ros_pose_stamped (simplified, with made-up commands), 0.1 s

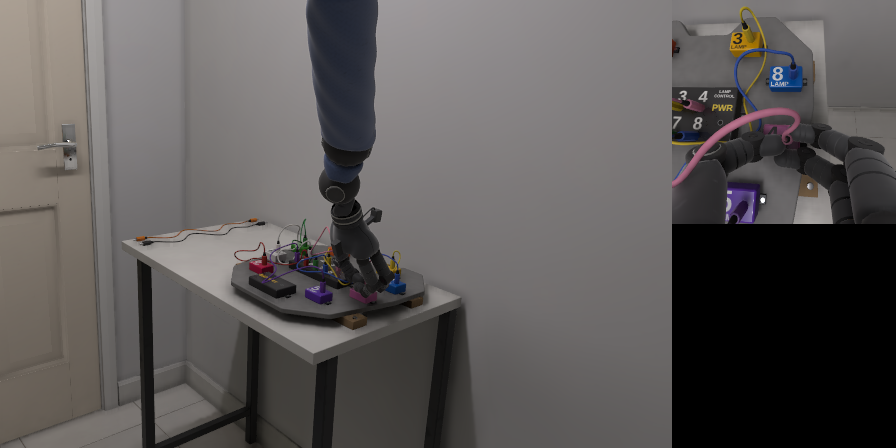R 645 -684 878, 43 -9 -90, -39 -92 -9, 0, tips 0 -9 157, 15 13 161, -15 -1 156. Base. Camera -453 -1096 1335, 88 39 -27, 42 -91 6
pose: {position: {x: 0.6445, y: -0.6844, z: 0.8779}, orientation: {x: -0.953, y: 0.203, z: -0.223, w: 0.000}}
gripper: {position: 0.0000}
thumb: {thumb_x: 0.0000, thumb_y: -0.0095, thumb_z: 0.1567}
index: {index_x: 0.0152, index_y: 0.0132, index_z: 0.1606}
middle: {middle_x: -0.0152, middle_y: -0.0007, middle_z: 0.1557}
base: {forward: 0.0000, left: 0.0000, turn_left: 0.000}

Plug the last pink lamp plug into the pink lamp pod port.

pose: {position: {x: 0.6424, y: -0.6858, z: 0.8702}, orientation: {x: -0.954, y: 0.203, z: -0.221, w: 0.000}}
thumb: {thumb_x: 0.0000, thumb_y: 0.0128, thumb_z: 0.1404}
index: {index_x: 0.0152, index_y: -0.0126, index_z: 0.1454}
middle: {middle_x: -0.0152, middle_y: -0.0109, middle_z: 0.1484}
base: {forward: 0.0000, left: 0.0000, turn_left: -0.001}
